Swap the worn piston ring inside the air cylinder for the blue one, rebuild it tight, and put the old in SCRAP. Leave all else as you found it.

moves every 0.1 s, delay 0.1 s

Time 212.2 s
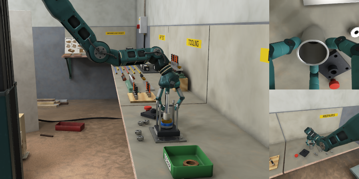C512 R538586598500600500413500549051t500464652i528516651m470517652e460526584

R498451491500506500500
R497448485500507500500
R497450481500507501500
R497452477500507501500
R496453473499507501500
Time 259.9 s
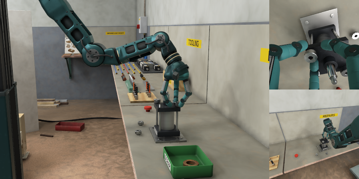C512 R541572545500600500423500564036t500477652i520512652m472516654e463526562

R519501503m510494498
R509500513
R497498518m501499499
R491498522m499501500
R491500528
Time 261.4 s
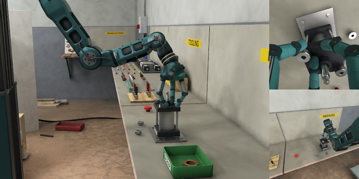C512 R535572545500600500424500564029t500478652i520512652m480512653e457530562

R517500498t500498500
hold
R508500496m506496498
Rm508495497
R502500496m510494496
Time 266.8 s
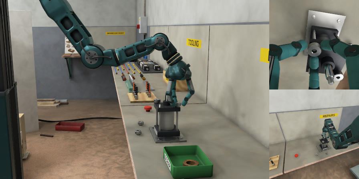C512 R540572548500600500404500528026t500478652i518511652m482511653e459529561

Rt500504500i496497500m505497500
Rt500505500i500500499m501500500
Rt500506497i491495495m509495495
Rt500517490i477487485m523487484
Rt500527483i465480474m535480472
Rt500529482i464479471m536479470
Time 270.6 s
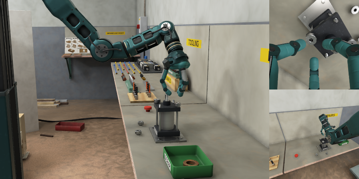C512 R537558552501600500451501587036t500474652i523513652m477513652e466524567

R469485535500487501500
R466500539500488501500
R465511540500489501500
R466520538500489501500
R468526536501489500500
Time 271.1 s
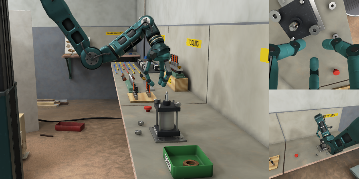C512 R520559572500600499433501574036t500474652i523513652m477513652e451533575

R471533532501489500500
R475539528501489500500
R480545523500488501500
R484549518500488501500
R489550512501490500500
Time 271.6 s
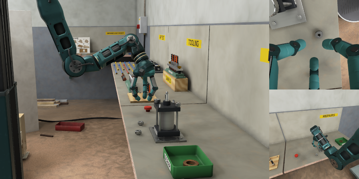C512 R508580587500600499418500558036t500474652i523513652m477513652e434540575

R493549508501491500500
R497540504500493500500
R499527501500495499500
R499514500
hold
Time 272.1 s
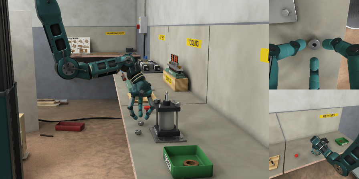C512 R506599589500600499412500548036t500474652i523513652m477513652e429541574

hold
hold
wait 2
R502500500
hold
hold
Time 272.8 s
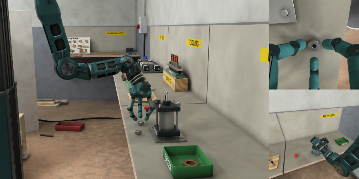C512 R506599589500600500412500548036t500474652i523513652m477513652e429541574

hold
R499507501
R498513502
R498514501
R499510500
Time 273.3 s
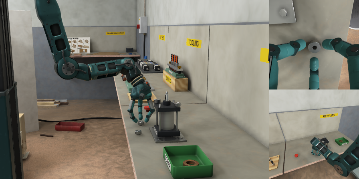C512 R506602589500600499412500548036t500474652i523513652m477513652e429541574

R499506500
hold
hold
hold
Rt500504500i496498500m504498500
hold
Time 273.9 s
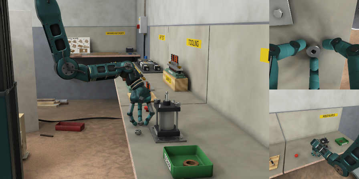C512 R505604589500600500412500548035t500474652i522513652m477513652e429541574

Rt500504500i496498500
Rt500504500i496498500m504498500
Rt500504500i496498500m504498500
Rt500504500i496498500m504498500
Rt500499500i495497500m504498500
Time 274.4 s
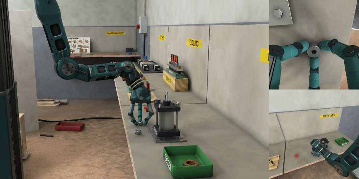C512 R505604589500600500412500548023t500480652i517510653m482510653e429541574

Rt500502499i496498498m503498498
Rt500507497i491495495m508495496
Rt500512495i487493492m512493493
Rm513492493
hold
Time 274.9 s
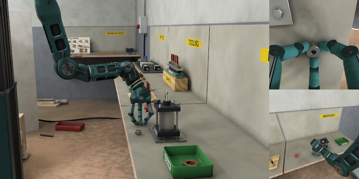C512 R505604589500600500412500548020t500481652i515509652m484509652e429541574

hold
R501490500500503500500
R502479499500507500500
R505471497500512500500
R509467494500515501500
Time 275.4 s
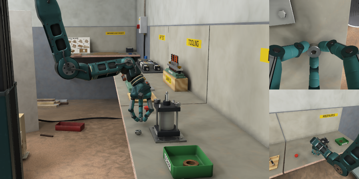C512 R506597589500600500418501557020t500481652i515509652m484509652e430541574

R515465490500517501500
R520466487500517500500
R525468483500517500500
R529469480500517500500
R532471478500517500500
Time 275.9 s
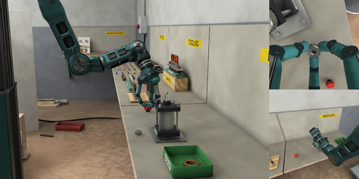C512 R517579581500600500439500579020t500481652i515509652m484509652e445536577

R533473477499517500500
R534475477499516500500
R534477477500516500500
R529484479500516500500
R523493484500515500500
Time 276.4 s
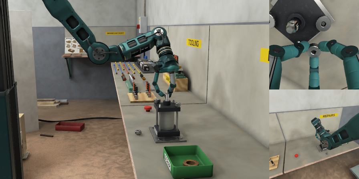C512 R535567568500600500466500594020t500481652i515509652m484509652e465524575

R514501491500511500500
R506505496499508500500
R501505499
Rm512492494
Rm512492494
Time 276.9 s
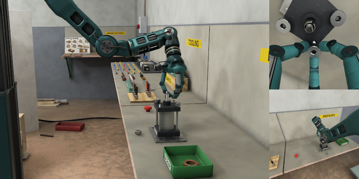C512 R539568566500600500479500598020t500481652i515509652m484509652e470520575

Rm512492494
Rm512492494
R499504500i488492494m512491494
R499507499m512491493
R499509499i488492493m512491493
R500509500i488492493m512491493
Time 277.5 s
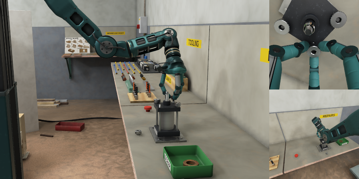C512 R538570565500600499478500598020t500481652i515509652m484509652e470520575

Ri488492493m511491493
R499502500i489492494m511491494
Ri489492494m511491494
Ri489492494m511491494
Rt500508497i491494496m509493496
Rt500503499i497498499m503498499
Rt500499500i501500500m499500500
Rt500499500i501501500
Rt500498500i502501500m499501500
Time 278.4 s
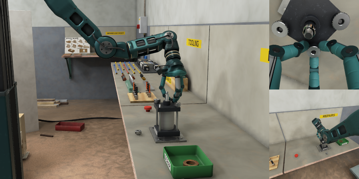C512 R538572565500600500478500598023t500480652i516509652m482510652e469520575

Rt500498500i502501500m498501500
Rt500498500i502501500
Rm499501499
Ri502501500
Ri502501500m499500500
R500500501t500499500i502501500
R499500509
R497500516
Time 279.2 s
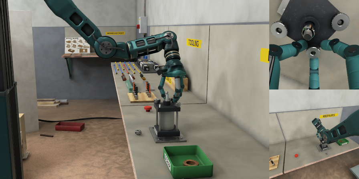C512 R538572566500600500478500598030t500477652i520511652m480512652e469521575

R489500512
R483501505501500500500t500506498
R488501496t500510497
R500500488t500509497
R506500484t500504499
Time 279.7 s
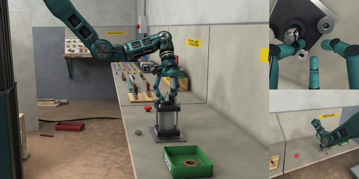C512 R533572568500600500478500598030t500476652i520512652m480512652e465524575

R507500483t500499500
R509500484t500498501
R512501485
R515501488t500499501m508495498
R516500494m509495497
